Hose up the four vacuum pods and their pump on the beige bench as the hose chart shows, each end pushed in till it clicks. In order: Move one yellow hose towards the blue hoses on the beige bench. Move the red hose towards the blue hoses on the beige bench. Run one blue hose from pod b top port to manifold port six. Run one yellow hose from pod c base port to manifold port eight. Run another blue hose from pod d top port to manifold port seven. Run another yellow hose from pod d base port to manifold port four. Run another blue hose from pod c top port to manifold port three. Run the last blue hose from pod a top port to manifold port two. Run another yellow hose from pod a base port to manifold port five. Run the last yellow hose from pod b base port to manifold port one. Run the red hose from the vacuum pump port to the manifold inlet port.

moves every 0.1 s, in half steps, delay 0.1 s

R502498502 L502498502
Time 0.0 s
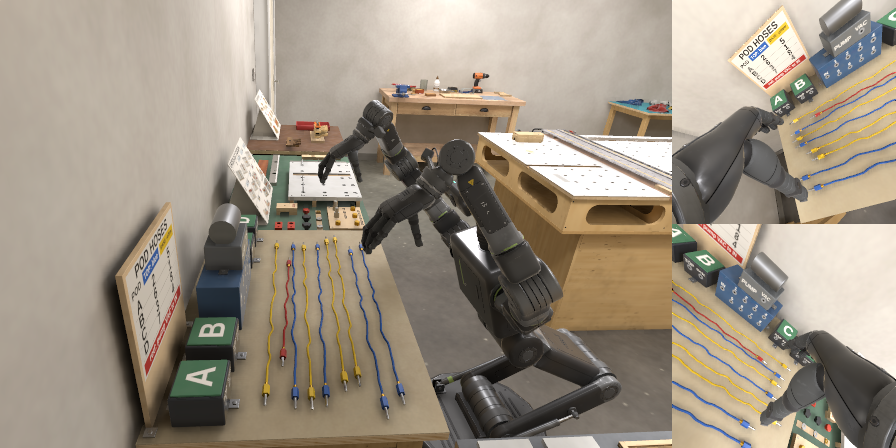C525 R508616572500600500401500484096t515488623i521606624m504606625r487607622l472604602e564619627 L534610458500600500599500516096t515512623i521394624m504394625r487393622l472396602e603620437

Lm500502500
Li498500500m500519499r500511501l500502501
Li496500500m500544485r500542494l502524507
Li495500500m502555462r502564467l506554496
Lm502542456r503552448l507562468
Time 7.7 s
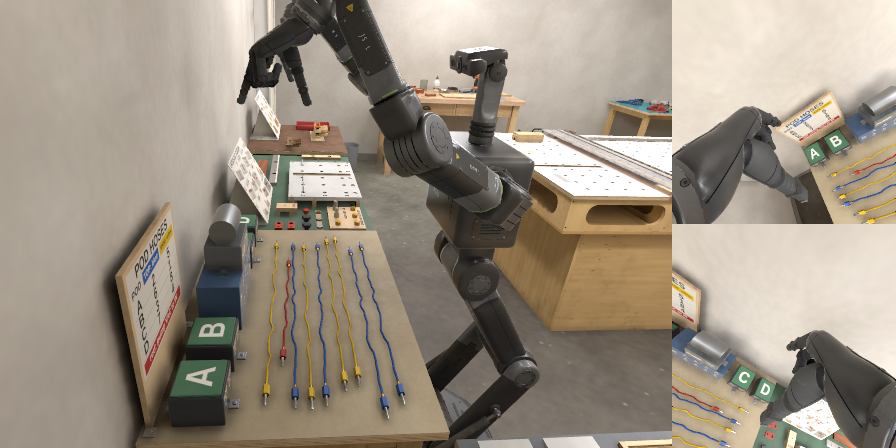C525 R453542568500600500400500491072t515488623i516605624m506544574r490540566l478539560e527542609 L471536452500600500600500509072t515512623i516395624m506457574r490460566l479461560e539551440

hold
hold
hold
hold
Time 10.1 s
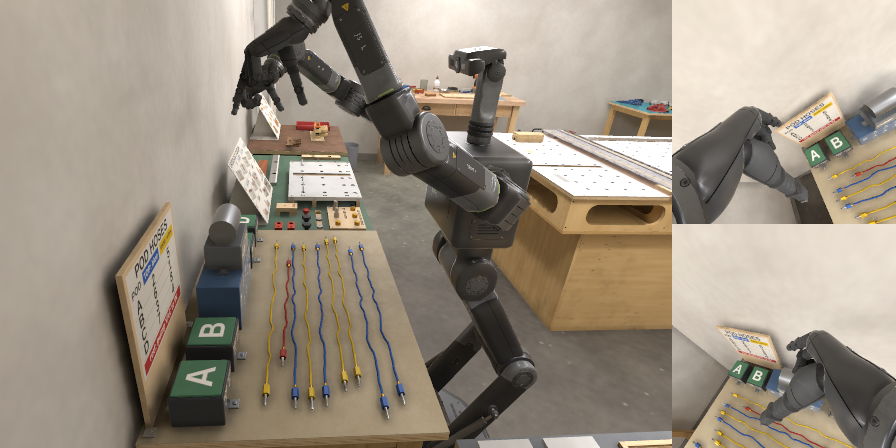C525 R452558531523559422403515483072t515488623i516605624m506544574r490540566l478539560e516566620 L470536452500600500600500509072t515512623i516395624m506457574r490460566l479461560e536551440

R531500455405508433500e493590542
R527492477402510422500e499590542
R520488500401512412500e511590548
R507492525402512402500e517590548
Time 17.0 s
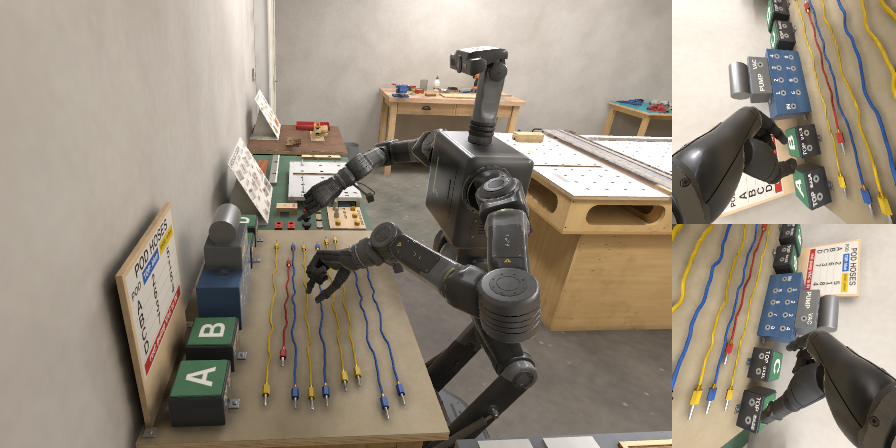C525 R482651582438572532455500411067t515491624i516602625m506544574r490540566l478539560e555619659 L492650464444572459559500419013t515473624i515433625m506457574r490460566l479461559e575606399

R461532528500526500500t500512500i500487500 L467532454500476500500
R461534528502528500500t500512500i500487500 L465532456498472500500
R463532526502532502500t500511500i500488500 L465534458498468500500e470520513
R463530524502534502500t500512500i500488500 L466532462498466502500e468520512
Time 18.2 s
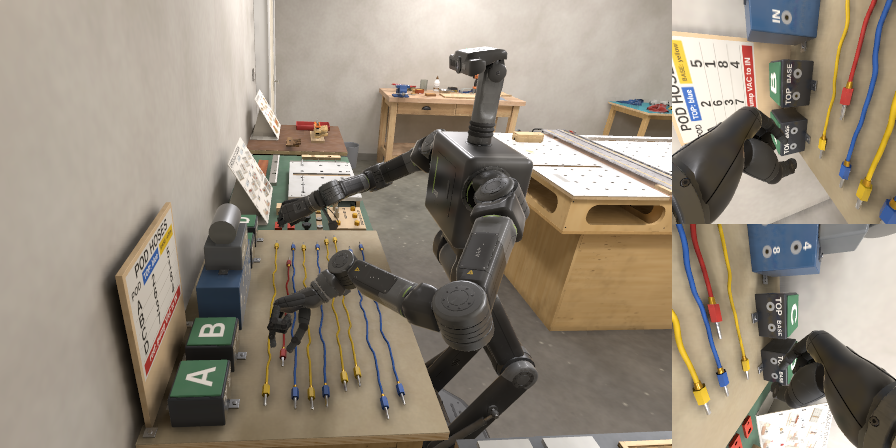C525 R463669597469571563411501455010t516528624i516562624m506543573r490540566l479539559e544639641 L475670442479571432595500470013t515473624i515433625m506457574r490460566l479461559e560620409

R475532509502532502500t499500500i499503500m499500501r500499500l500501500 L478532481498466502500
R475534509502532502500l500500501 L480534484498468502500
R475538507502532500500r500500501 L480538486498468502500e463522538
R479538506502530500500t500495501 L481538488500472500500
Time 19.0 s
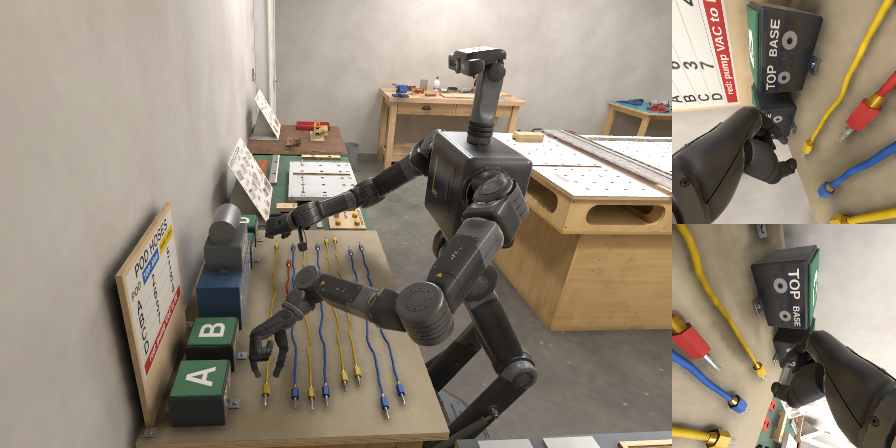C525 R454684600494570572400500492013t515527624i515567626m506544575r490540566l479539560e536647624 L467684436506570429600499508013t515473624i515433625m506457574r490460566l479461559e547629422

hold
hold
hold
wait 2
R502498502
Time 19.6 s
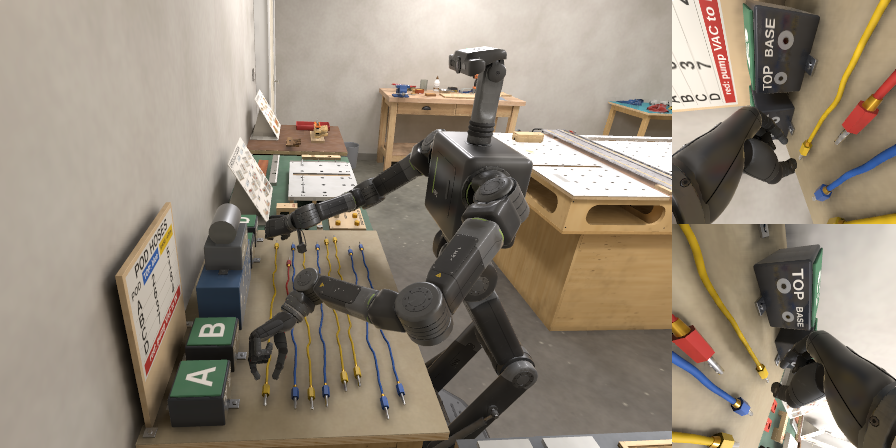C525 R454685600494570572400500492013t515527624i515567626m506543575r490540566l479539560e536647624 L467685436506570428600500507013t515473624i515433625m506457574r490460566l479461559e547630423

hold
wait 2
R498516502506504501500 L500512498494498501500
R498532504512506501500 L500528496488498501500
R498540500512504501500 L500540498486498498500
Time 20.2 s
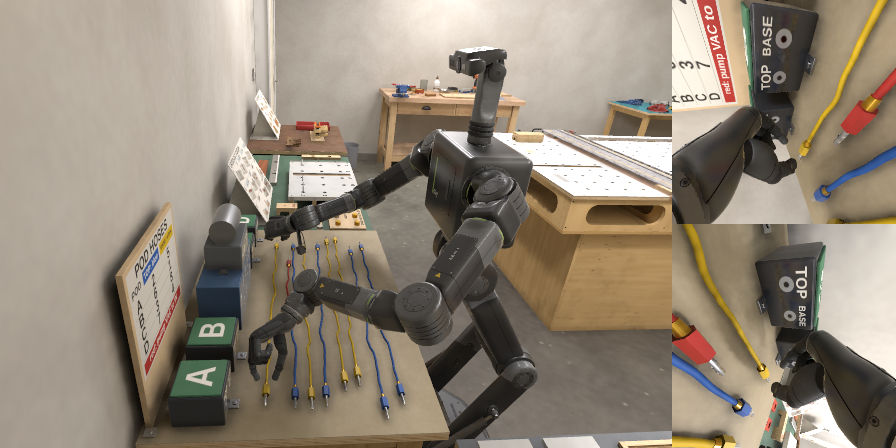C525 R454687600495568573400500494013t515527624i515567626m506543575r490540566l479539560e536648623 L467686435506568427600500508013t515473624i515433625m506457574r490460566l479461559e547630423

R500536498510500501500 L500536500488500499500
R502530500506500501500 L502528502
R504522500 L504522502
R502512500 L504512500
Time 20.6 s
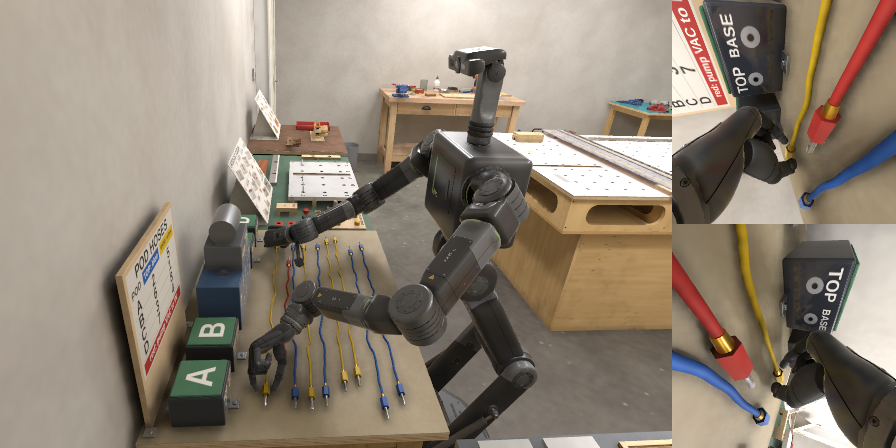C525 R453694601496563577400500495013t515527624i515567626m506543575r490540566l479539560e536650619 L467693435507563423600500509013t515473624i515433625m506457574r490460566l479461559e546634428

Lt501500500
R502506500
hold
Rt502500500 Lt502500500
Rt501505500i501494500 Lt501495500i500504500
R502504500
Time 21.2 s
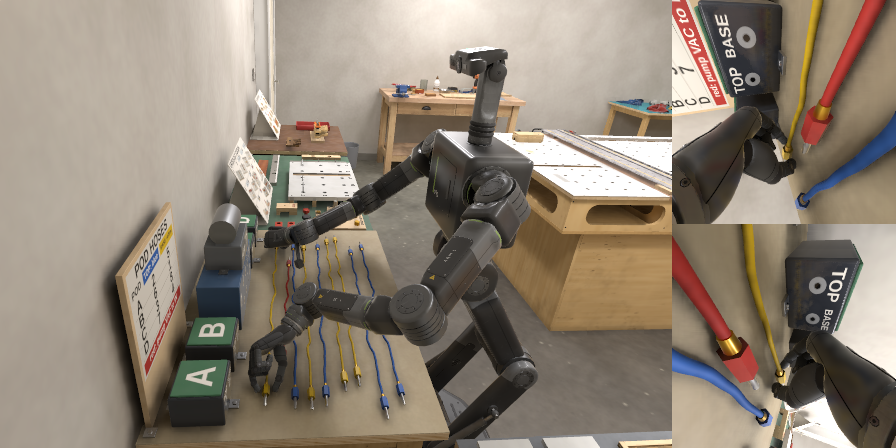C525 R453694600495563578400499495013t514527624i515566626m506543575r490540566l479539560e536650618 L467694435506563423600500508013t514473624i515433625m506457574r490460566l479461559e546635428

Ri501494500
Rt501504500i501492499 L502502498t501496500i500505500
R504500502t501504500i501491499 L502500498t501496500i501505500
R504496502i501491499 L504496498t501496500i501506500
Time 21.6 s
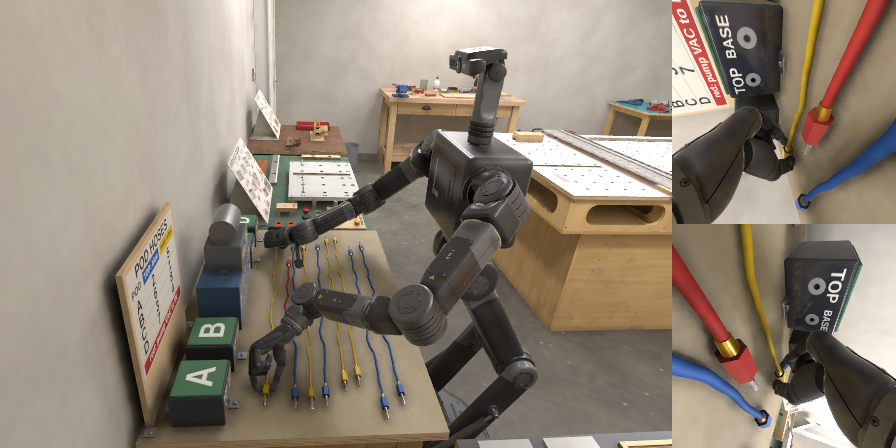C525 R453694600495563578400499495007t514532624i515564626m506543575r490540566l479539560e536650618 L467694435506563423600501508007t514468624i515435626m506457574r490460566l479461559e546635428

R504490500t501500500i501496499 L504488498t501496500i501507500
R504484500t501507498i502492497m500500499r500500499l500500499e495490507 L504482500t501500500i501503499
R504480500t501513496i502488496m500500497r500500497l501500497 L502480500t501494498i501507498r500500499l500500499
Rt500509497i501493498 Lt501490497i501509497m500500497r500500497l500500497
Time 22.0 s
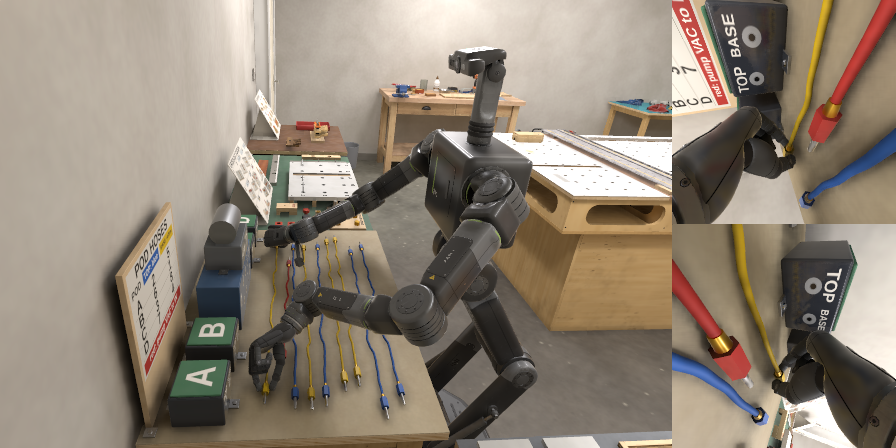C525 R453692600496563577400500494005t515532625i516559626m506544574r490540565l479539559e536650619 L467692435507563423600500508005t515468625i516438626m506457574r490460566l479461559e546634427

Rm500500497r500500497 L502494500t500491497i500506498
Rm500500497r500500497l501500497 Li501507498m500500497r500500497
Rm500500497 Lm500500497r500500497l501499498
Rm500500497r500500497 Lm500500497l501499498
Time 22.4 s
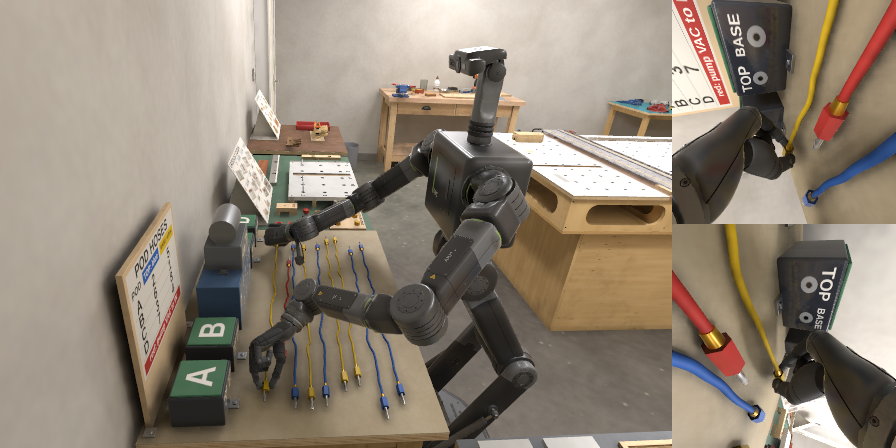C525 R453691600496563577400500495004t516533624i516559626m506544570r490540562l479539556e535649620 L467691435507563423600500508003t515466624i515439626m506457571r490460562l479461557e546633427

Rm500500497l500501498 Lm500500497r500500497l500499498
hold
Rm500500497r500501498 L504498502m500500497r500499498l500500498
hold
Rm500501498r500501499l500501499
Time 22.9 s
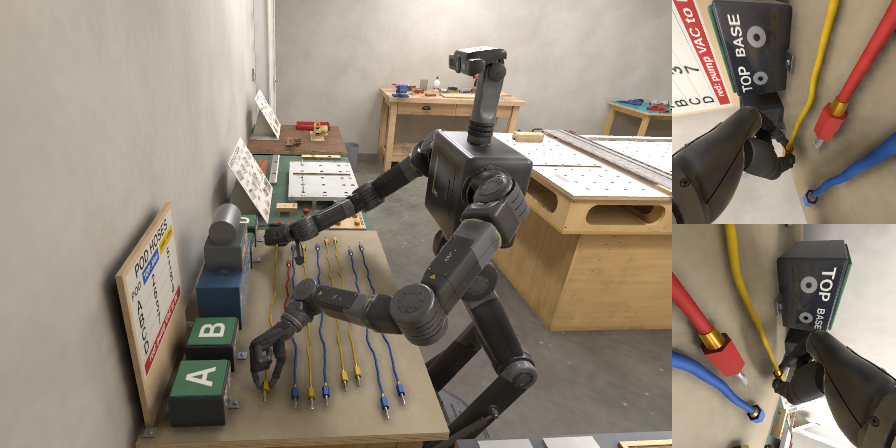C525 R453691600496563577400500495004t515533624i516559626m506544566r490540559l479540553e535649619 L467691435507563423600500508003t515466624i516439626m506456567r490459559l479459554e546633427

Lm500499498r499499499l500499499
hold
R504494500t500509497i501492497r499501499 L504492500t500491497i501509497r500499499
R514470504t501513496i502488496m500500499l500501499 L514470504t501487496i502513496r500499499l500500499
R525444507 L525442507m500500499
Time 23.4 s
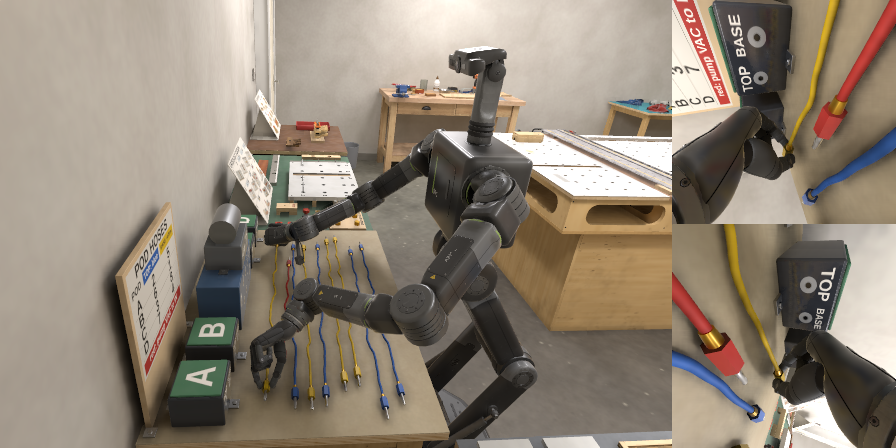C525 R454691600496563577400500495004t515533624i516559626m506545565r490541558l479541553e535649620 L468691435507563423600500508004t515466624i515439625m506455564r490458558l478459552e546633427

R543420511i502488496m500500498r500501499 L543420511r500499499e514468465
R559414515t501514496i502486495r500501499l500500499 L559412513t501484495i503515495r500499499e519464460
R578428521t501517495i502483494 L577426517t501481493i503518493e524472463
R594452523t501520493i503481492r500501499 L592450521t501479492i503521492l500499499
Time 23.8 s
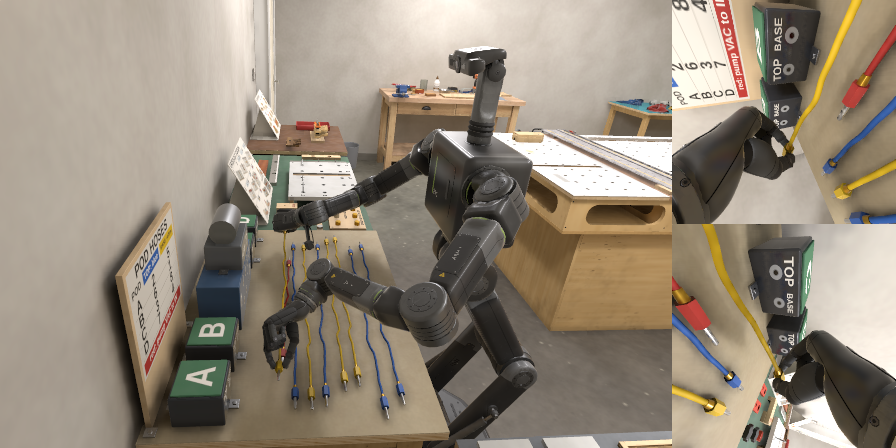C525 R463676602495563577400499494003t516534624i516559626m506545563r490542557l478542551e538646627 L477676438506563423600500508003t515465624i516439626m507455563r490457557l478459551e549628420

R604476526502500498500t501522492i503478491 L602476522t502477491i503524490
R610492527t502525490i504476489 L608492524t502474489i504526489
R614502527t502527488i500473487e560492557 L612502525t503473488i504526488
R608504526500500500500t508525489i495475487e556486553 L606504524
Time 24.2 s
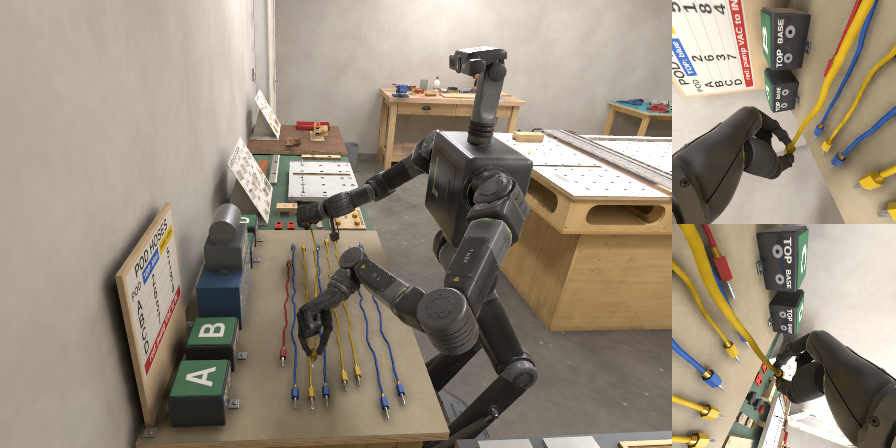C525 R483672607495563577400500493000t510537623i524557626m506545563r490543556l478542551e547645638 L497671442506563423600500508001t513464624i520441626m507455563r490457556l478458551e556627414

R584502522t512524490 L582504519t506473488
R555502514t513525489i503475487 L553504516500500498500e522522501
R535502508 L533502512e549560514
R531502508t506520492i503483493 L529502507t503480492i503518493m500499499r500500499e572586524
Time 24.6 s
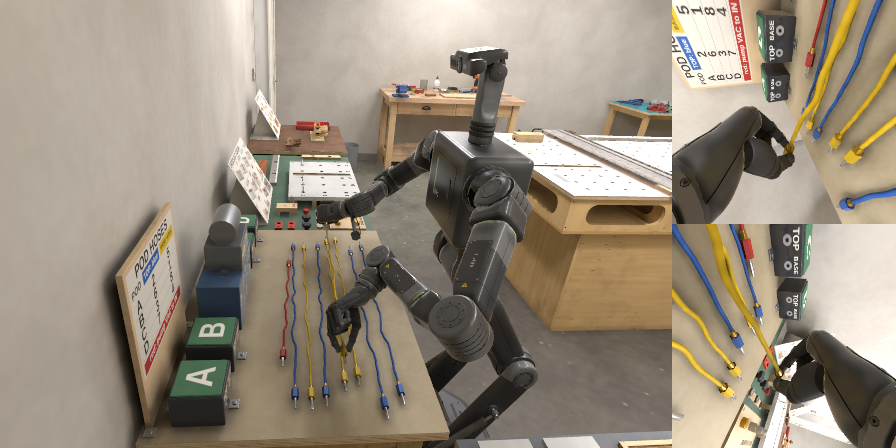C525 R498672611494563577400499493002t516534624i516557625m506545563r490543556l478542551e557643646 L511672446505564423600500507001t515465624i516441625m507455563r490457556l478458551e562630413

R531502508t501513496i501491497m500500499 L534502502498498500500t502483494i502514495e581586529
R533500508t499512496 L536500502t502480492i503517493e567564528
R543500511i502489497 L545502509t503476490i504522491e567556528
R569506516t499512496 L569506516t502482494i503517494e586560536
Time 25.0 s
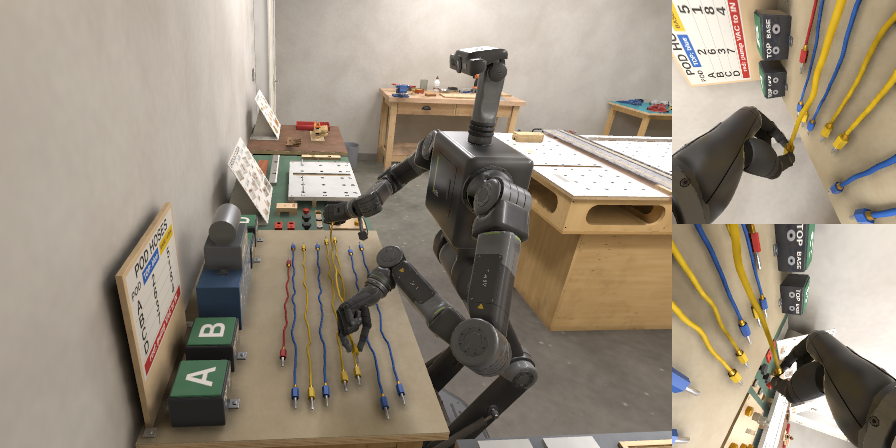C525 R504672612494563577400499493003t518534624i516559625m506545562r490543556l478542551e560642649 L518672447506563423600500508002t516464624i516440625m507454562r490457555l478458550e576645418

R590512522 L592510523t501488496i502511496e606558540
R596526525 L602518528t501486495i502513495e616546541
R592540525 L601530530t501483494i502516494e622532544
R590548522t500512496i501487495m500500501 L598542525t501482493i503518493e630518543
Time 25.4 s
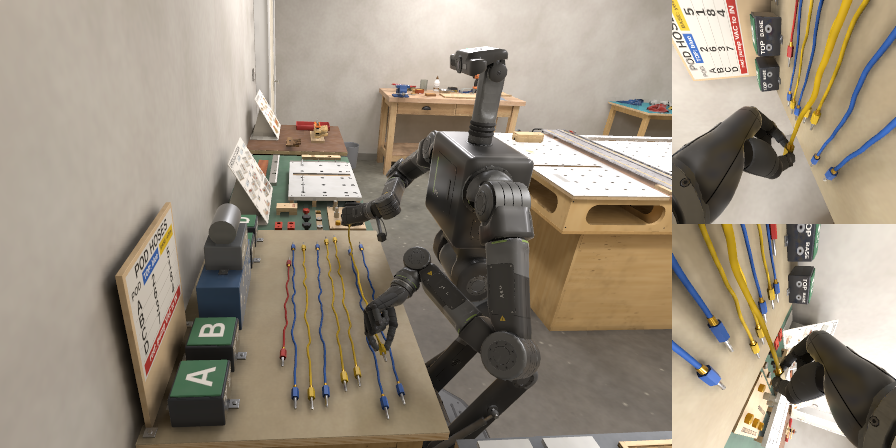C525 R522676616494563577400499493003t517535624i517559626m506545562r490543556l478542551e569638655 L536675451506563423600500508002t516464624i516440625m507454562r490457555l478458550e596656425

R590552520500500498500t500511496 L592550521t501488496i502512496e632502539
R587550518 L577556513e621488536
R571548514t500512496i502488496 L559560509e595482529
R542550507 L532560504t500488496e556488519
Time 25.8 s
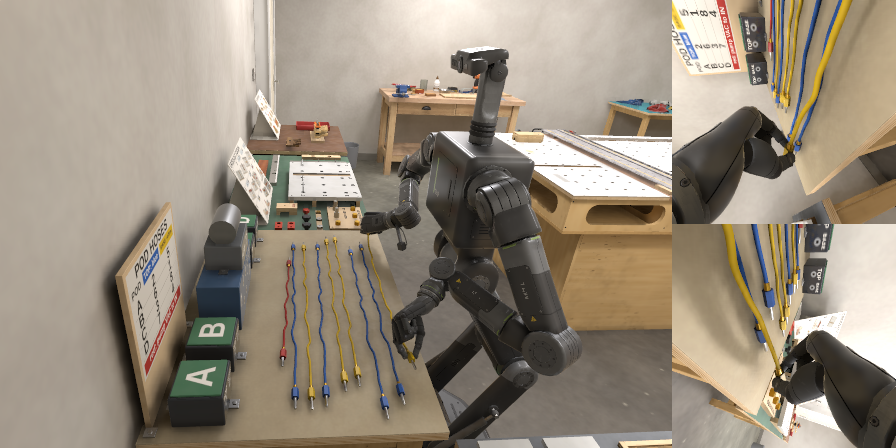C525 R540686620494563577400500493003t517534624i516558625m506545563r490543556l478542551e579634659 L553685455506563423600500508002t516465624i516440625m507454562r490457555l478458550e621657432

R514544502 L510550501
R498526498 L498528498
R496508498
L498500500
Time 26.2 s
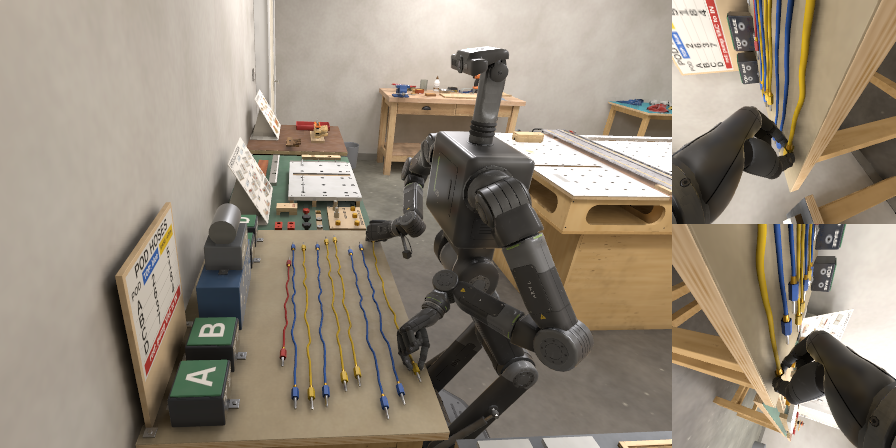C525 R543693621495563577400500493003t516534624i516559626m506545563r490543556l478542551e582636658 L556693455506563422600500508002t515465624i516440625m507454562r490457555l478458550e628656435

hold
hold
hold
hold
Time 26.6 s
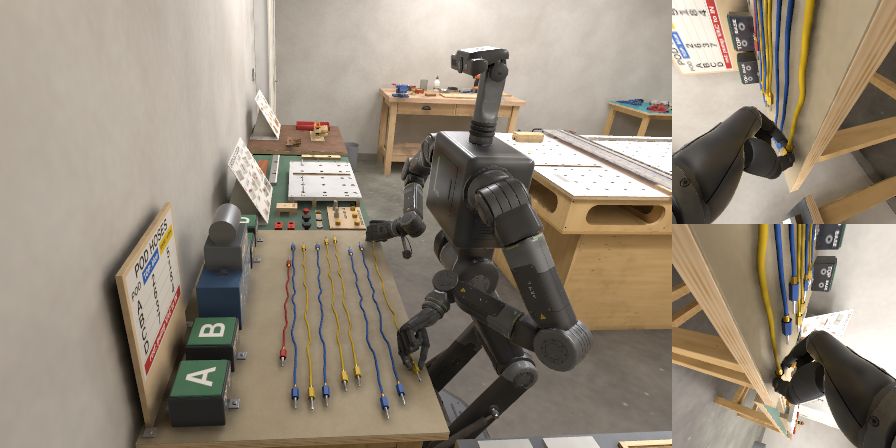C525 R543693621495563577400500493003t516534624i516559626m506545563r490543556l478542551e582636658 L556693455506563423600500508002t515465624i516440625m507454562r490457555l478458550e628655435

R494500497
hold
hold
hold
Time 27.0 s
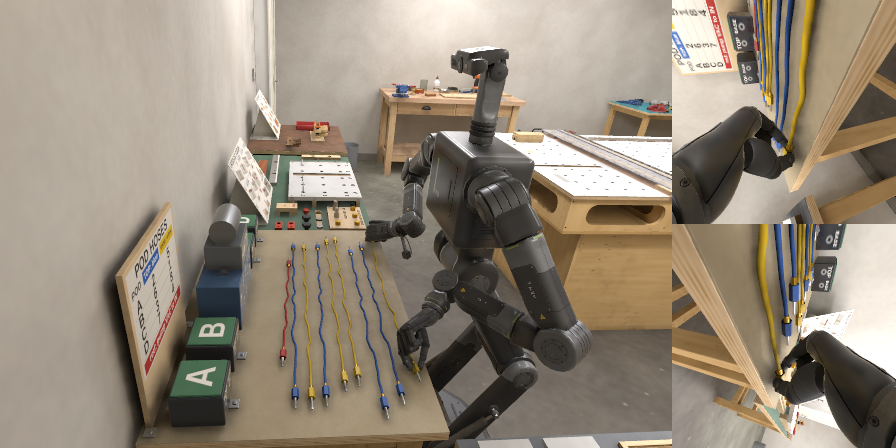C525 R543694621495563577400500493003t516534624i516559626m506545563r490543556l478542551e582636658 L556693455506563423600500508002t515465624i516440625m507454562r490457555l478458550e628655435

Rt500509497i501492497 Lt501491498i501508498
Rt500503499i500498499 Lt500497499i500502499
Rt500499500i500501500 Lt500501500i500499500
Rt500498500i500501500 Lt500501500i500499500
Ri500502500 Lt500502500i500499500
